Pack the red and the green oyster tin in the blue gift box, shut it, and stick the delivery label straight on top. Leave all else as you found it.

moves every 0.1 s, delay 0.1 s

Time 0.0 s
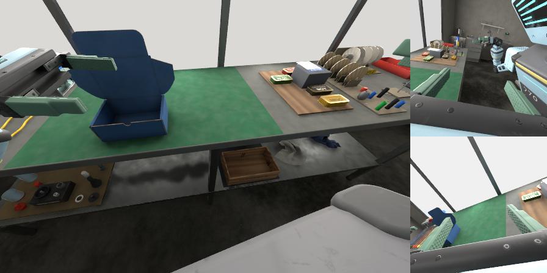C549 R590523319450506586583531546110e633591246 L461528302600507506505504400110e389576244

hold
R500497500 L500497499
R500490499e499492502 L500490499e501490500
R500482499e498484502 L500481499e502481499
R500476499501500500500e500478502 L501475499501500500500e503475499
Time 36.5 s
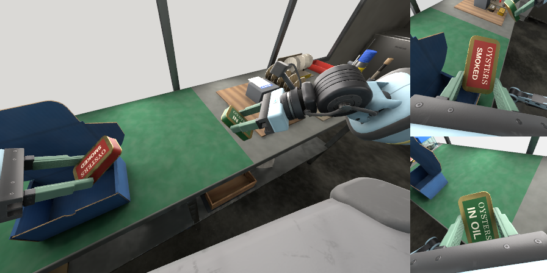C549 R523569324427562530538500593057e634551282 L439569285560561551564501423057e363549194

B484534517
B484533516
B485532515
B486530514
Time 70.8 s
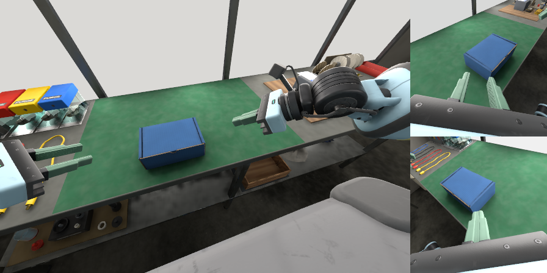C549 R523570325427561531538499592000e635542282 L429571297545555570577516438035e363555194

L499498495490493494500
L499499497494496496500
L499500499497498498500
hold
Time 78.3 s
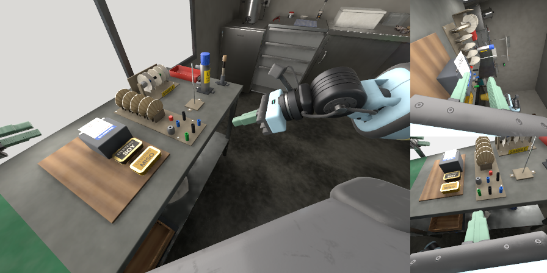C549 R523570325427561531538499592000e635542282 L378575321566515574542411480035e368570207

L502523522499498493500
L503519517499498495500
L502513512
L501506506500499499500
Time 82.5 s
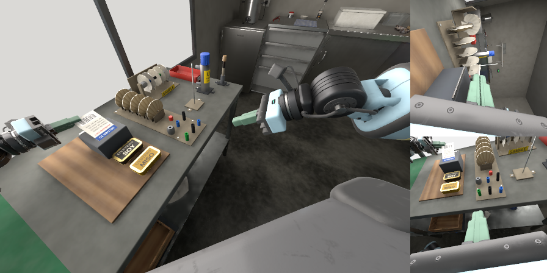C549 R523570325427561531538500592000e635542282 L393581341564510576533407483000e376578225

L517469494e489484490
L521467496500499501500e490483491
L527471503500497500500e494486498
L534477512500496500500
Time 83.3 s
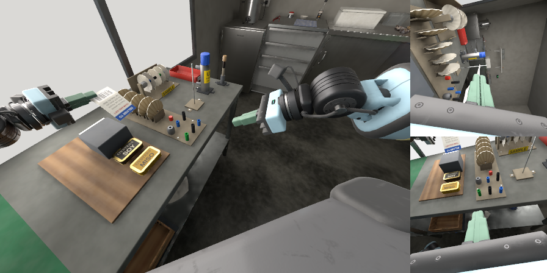C549 R523570325427561531538500592000e635542282 L418561348557510582535407487000e372567226

L529503517500495500500
L518503510500497500500
L511504507500498499500
L511503508500498499500e502485509
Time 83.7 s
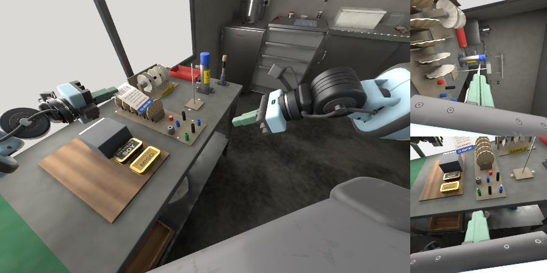C549 R523570325427561531538499592000e635542282 L429563354551510585536407489000e374559234

L513503508e502476511
L515502507500499500500e504463514
L513504507500498500500e506459515
L513504508500497500500e510460517
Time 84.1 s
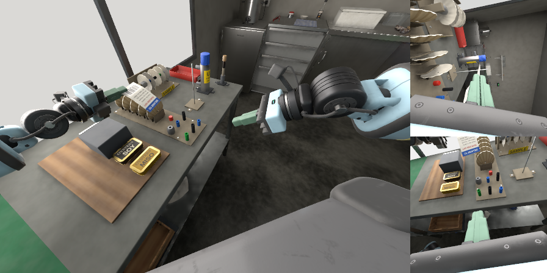C549 R523570325427561531538499592000e635542282 L435564358549509586536407489000e375550240

L509504508
L504504504
L500502501
hold
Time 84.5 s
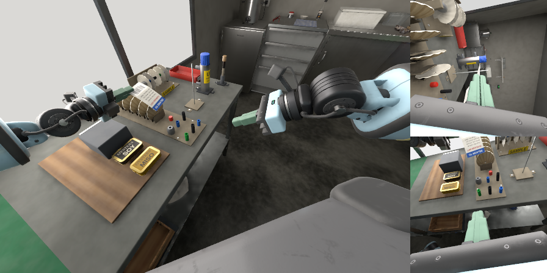C549 R523570325427561531538500592000e635543282 L438565360547509588536407491000e378540245

hold
hold
hold
B499501504
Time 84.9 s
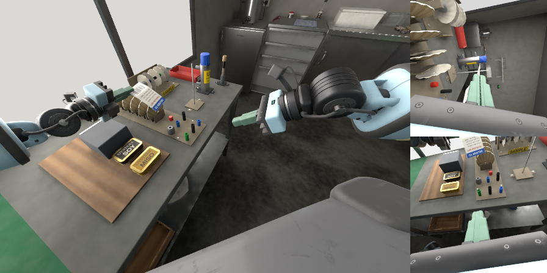C549 R523570325427561531538500592000e635543282 L438565360547510588536407491000e378540245

B498502511
B496502519
B495503526
B493504534
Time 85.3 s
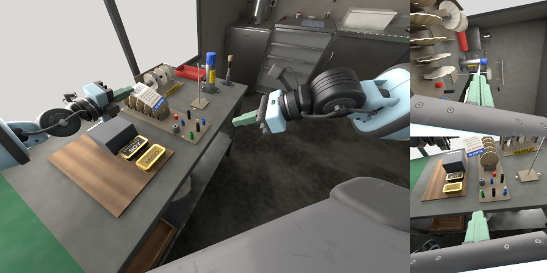C549 R523570325427561531538500592000e636543281 L438565360547510588536407491000e379540246

B492505541
B491506548
B490506554
B488507560
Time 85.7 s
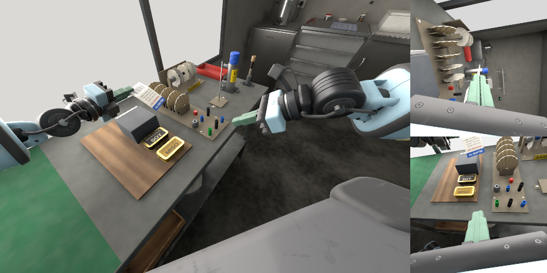C549 R523570325427561531538500592000e637543280 L438565360547510588536407491000e379540248

B487507564
B486508569
B486508574
B485508577
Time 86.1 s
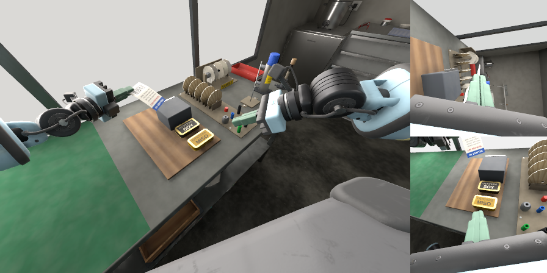C549 R523570325427561530538500592000e638543279 L438565360547510588536407491000e380540249

B484509580
B484509581
B484509583
B483509584
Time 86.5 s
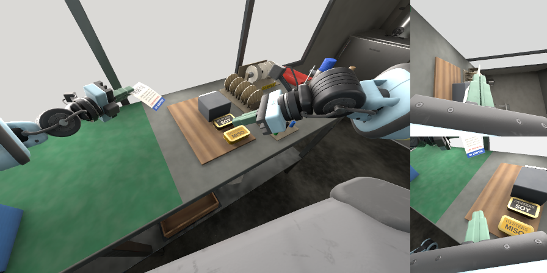C549 R523570325427561531538500592000e638543279 L438565360547510588536407491000e380540250

B483509583
B484509582
B485509580
B485509578
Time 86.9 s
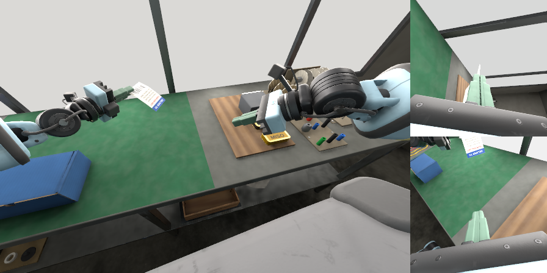C549 R523570325427561531538500592000e638543279 L438565360547510588536407491000e380540250

B485509575
B486508571
B487507566
B488507561
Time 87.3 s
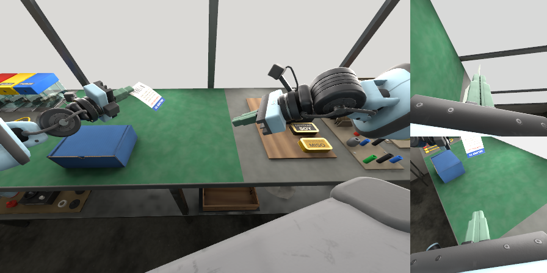C549 R523570325427561531538499592000e638543280 L438565360547509588536407491000e380540249

B489507556
B490506550
L500500500 B492505543
B493504536
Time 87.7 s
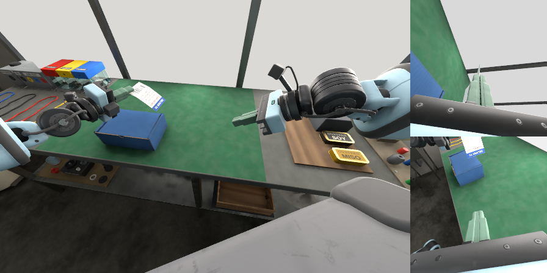C549 R523570325427561531538499592000e637543280 L438565360547510588536407491000e379540248

B494503529
B496502521
B498502513
hold
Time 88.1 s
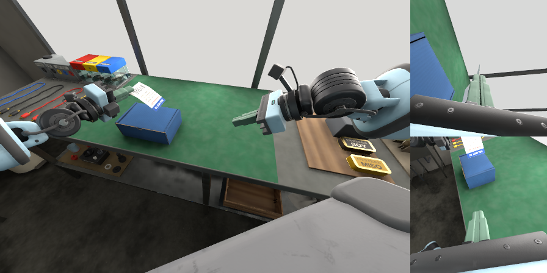C549 R523570325427561531538499592000e636543282 L438565360547509588536407491000e378540246

hold
hold
hold
hold
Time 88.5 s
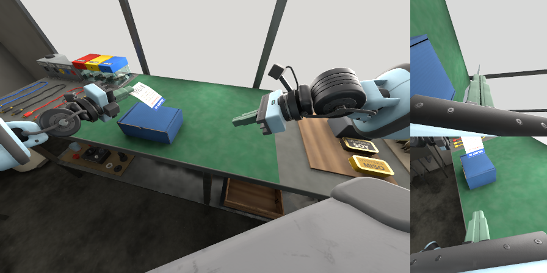C549 R523570325427561531538500592000e635543282 L438565360547510588536407491000e378540245

hold
R492500503500502500500 L499506500
R483499506500505500500 L497513500
R471499510500508499500 L496517500
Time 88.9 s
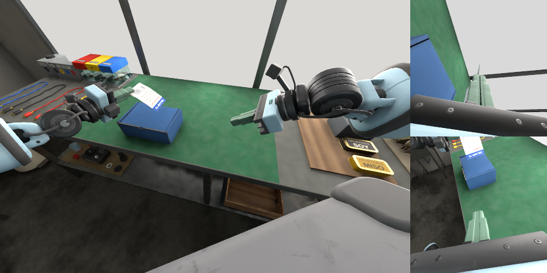C549 R521570326428561532540500591000e634543283 L437567360547510588536407491000e378541245

R461498514499511499500 L496515500
R455497516499512499500 L497509500
R454497516500513499500e448499542
R454498516500513500500e445497536
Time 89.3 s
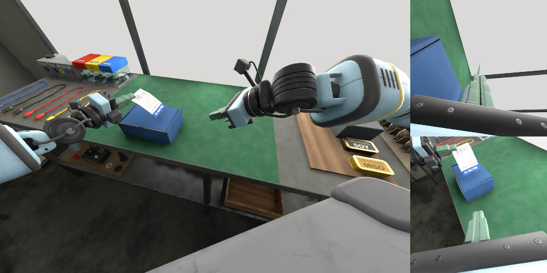C549 R504569331435563542554500584000e619543299 L436572360547510588536407491000e378548244

R454498516500513500500e443495531 L501500499
R456498516500513499500e442498526
R459498514500512499500e444497519
R468497511500509500500
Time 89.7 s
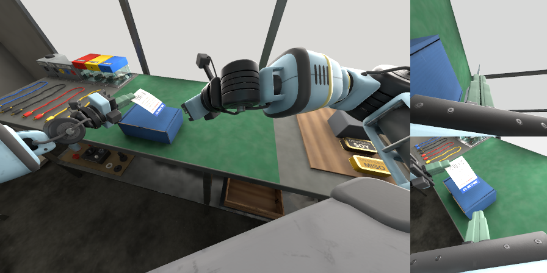C549 R484568338445564553569500572000e594541313 L437572360547510588536407491000e378547244

R479498507500506500500
R491502503
R497499501500501500500
hold
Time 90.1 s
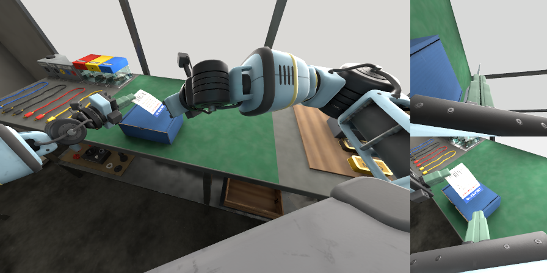C549 R477569341449564557575500566000e581542317 L436573360547510588536407491000e378548244

hold
L498507500
L496514500
R500501501 L494522501
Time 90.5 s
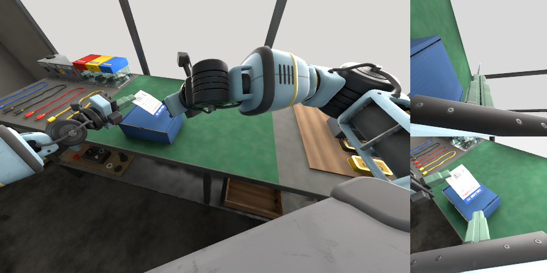C549 R476569341449564557575500566000e580542317 L436575360547510588536407491000e378550244

R498502502 L493525501500499500500
R490508510 L492526501e501517500
R481514518 L493521502e501508502
R474519526 L493519502
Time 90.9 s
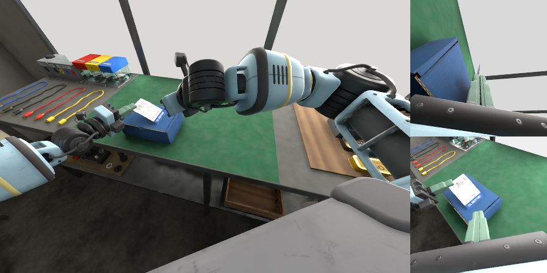C549 R474570344449564557575500566000e579541317 L433584360546510588536407491000e378557243

R469521531 L495514502
R469525529 L497512501
R471525525 L499506500
R477525517
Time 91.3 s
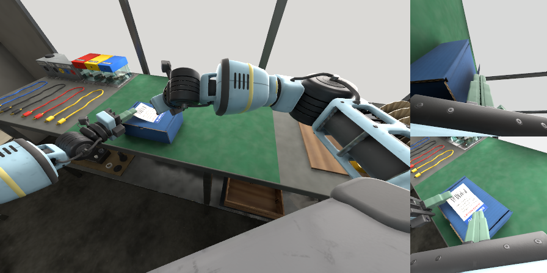C549 R461579356449565557575500566000e567547318 L431589360546510588536407491000e379558244

R483524509e483510498
R489520504
R493513502
R496507500
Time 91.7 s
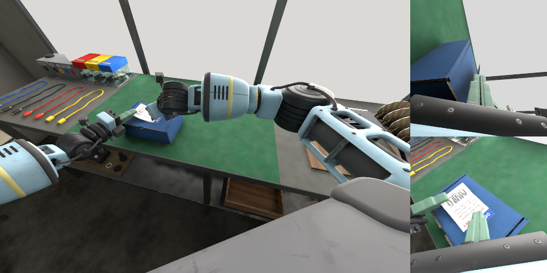C549 R454589360449564557575500566000e558552317 L431589360546510588536407491000e379558244

hold
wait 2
R500501501
R500503501
R500504500
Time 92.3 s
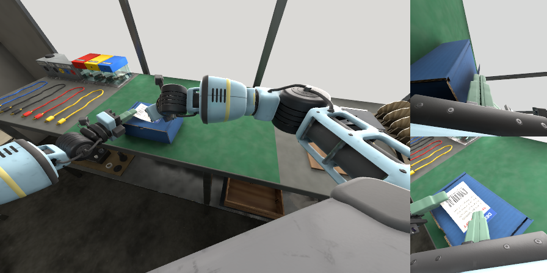C549 R453590360449564557575500566000e557553317 L431589360546510588536407491000e379558244

R500505500
R500505500
R500506500
R500500500500500500500
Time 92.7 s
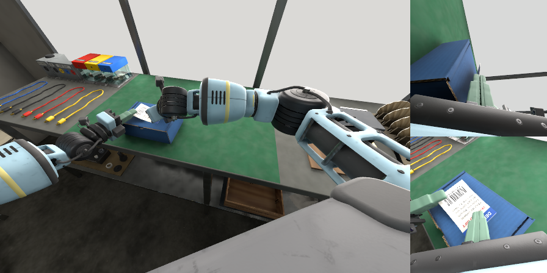C549 R453591360449564558575500566000e557554317 L431589360546510588536407491000e379558244

hold
R500500501 L500500500
hold
hold
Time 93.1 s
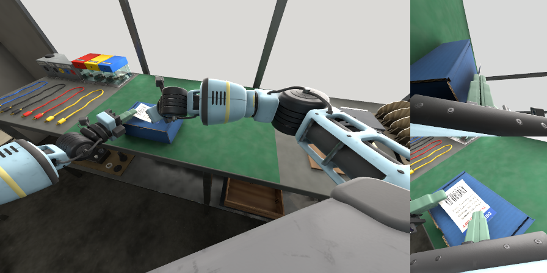C549 R453591360449564558575500566000e557554317 L431589360546510588536407491000e379558244

hold
R500502500499500500500
R500504500 L500500500500500500510
R500505500
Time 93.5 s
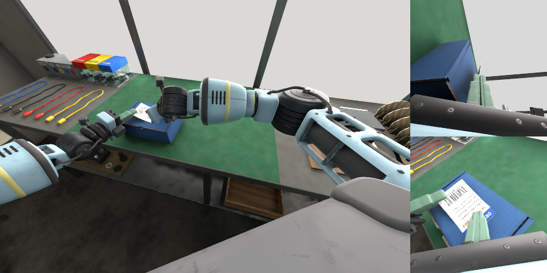C549 R453591361449564557575500566000e557554317 L431589360546510588536407491000e379558244

hold
hold
hold
hold
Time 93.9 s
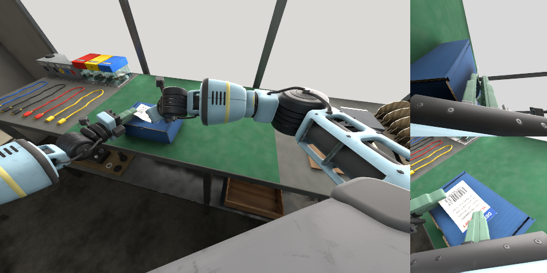C549 R453591361448564557575500566000e557554317 L431589360546510588536407491010e379558244

L499500501
L494499502
L489499503
L484498504499501500500
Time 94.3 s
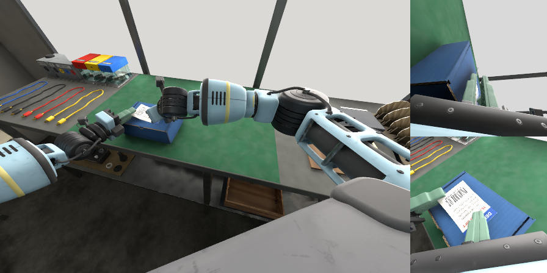C549 R453591361448564557575500566000e557554317 L430589361546510588536407491010e379557244

R501504500 L482499505498504500500
R501501500 L486499505497509501500
R499498501 L493501502495514501500
R491492503 L496502500493515501500
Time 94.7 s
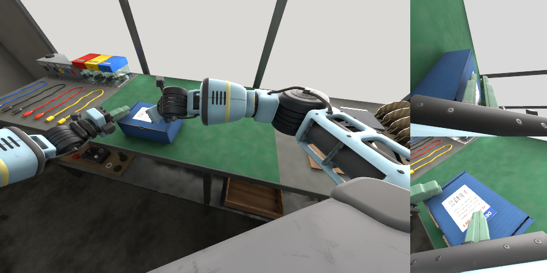C549 R453591360449564557575500566000e557554317 L423589362555513583536407490010e381547248

R481487505 L497503499493514502500
R468490508 L498506499496509501500e510501511
R459497510 L499508500498504500500e503509502
R460504509 L499508500
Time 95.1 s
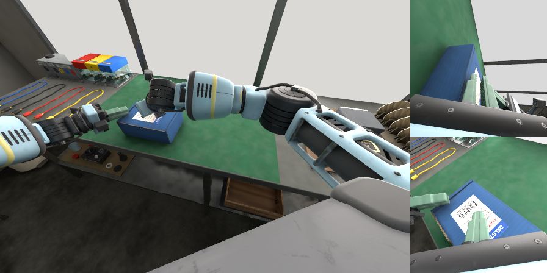C549 R441588364449565557575501566000e543552314 L422590362568520571536407491009e387542256

R468507508 L500505500
R483511505 L500505500
R494511502
R501509500 L500505500
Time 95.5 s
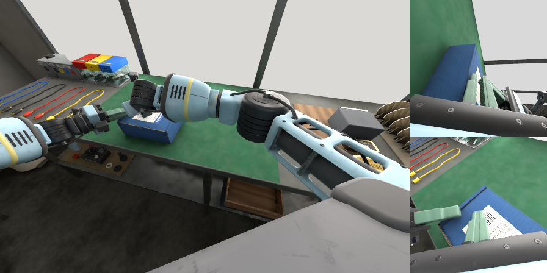C549 R432591366449565557575500566000e533553311 L422591362568519571536407491008e387542256

R505504499
R512504498
R518504497
R522504496
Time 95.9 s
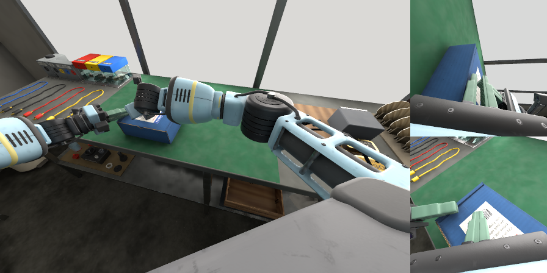C549 R435591365449564557575500566000e536554312 L422591362568519571536407491008e387542256

R523504495
R523505495
R523505496e524499506
R522505496
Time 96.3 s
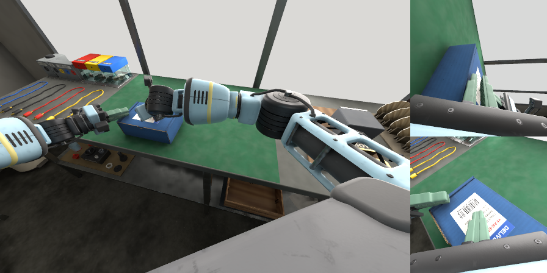C549 R444591363448563557575500567000e547555315 L422591362568519571536407491009e387542256

R522505495
R519505496
R515505497
R509505499
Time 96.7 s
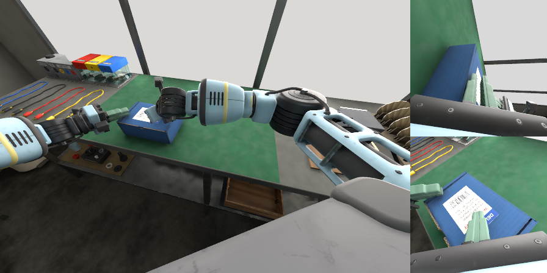C549 R453591361448563558575500566000e556555317 L422591362568519571536407491009e387542256

hold
hold
hold
R500500500 L500501500
R501495500 L499495500
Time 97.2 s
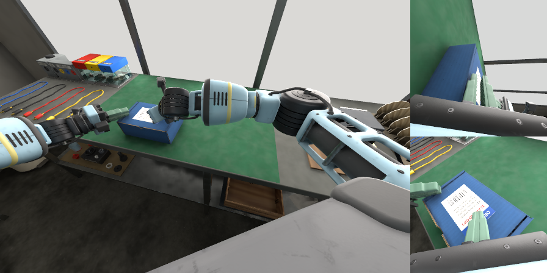C549 R454591360449564557575500566000e558555317 L422591362568519571536407491009e387542256

R502485498 L497486499
R504476494500500499540 L494476496
R510472486 L489471489
R515472479e517484502 L482470483500500500530
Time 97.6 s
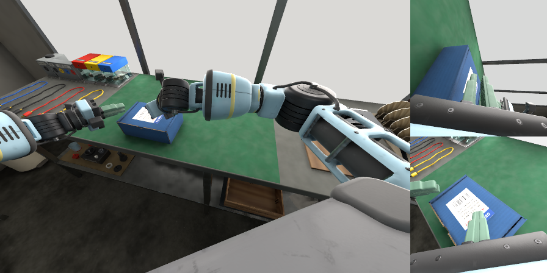C549 R456584358449565557575500566004e559551317 L421584361568520571536407491010e386538254

R519471474e520482502 L477470478
R520471470e520483501 L475470474
R521473470e519484500 L476472472500500500500
R520474472 L479474474
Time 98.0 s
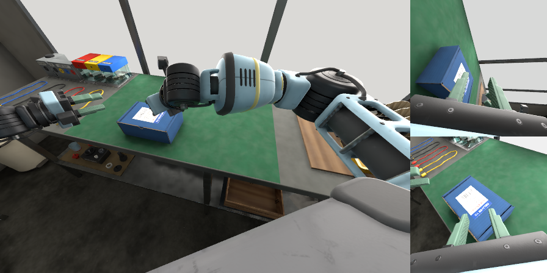C549 R464571346449564557575500567040e567544318 L410570351568520571536407491040e379528243

R516481479 L485483481
R510487486 L491489489
R504494494 L496496496e496502494
Le498503497
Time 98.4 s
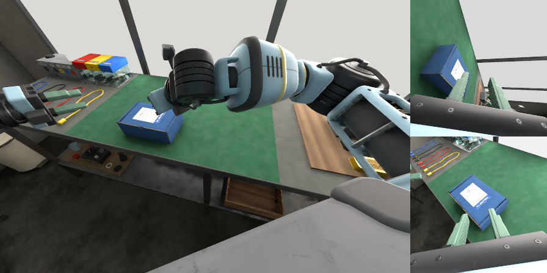C549 R470564338449564557575500567040e573540318 L405563344568520571536407491040e375522234

hold
L501499500
hold
hold
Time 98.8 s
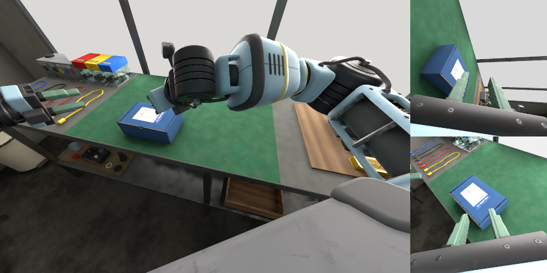C549 R470563338449565557575500566040e573539318 L405563343568520571536407491040e374522233

hold
hold
hold
hold
